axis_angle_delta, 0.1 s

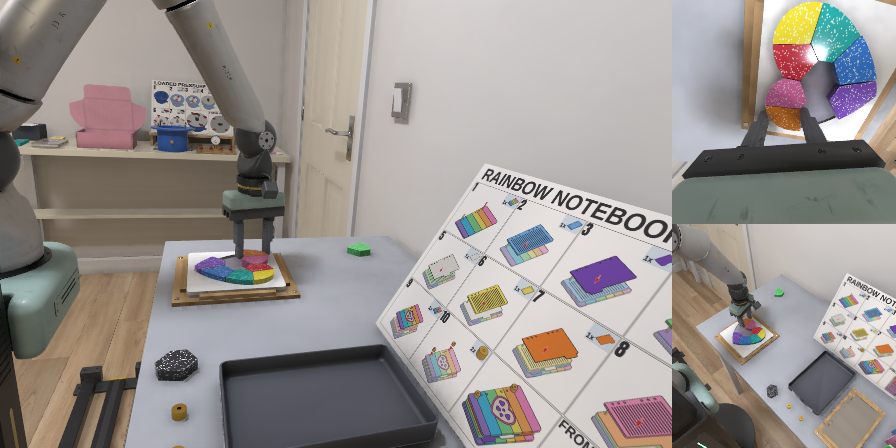R 128 -409 34, 0 0 -100, -29 96 0, 46. Base. Camera -684 -317 349, 91 -29 -29, -28 -96 8

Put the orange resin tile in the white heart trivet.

position: 0.0 0.0 0.0; gripper: 6.1
base: 0.0 0.0 0.0
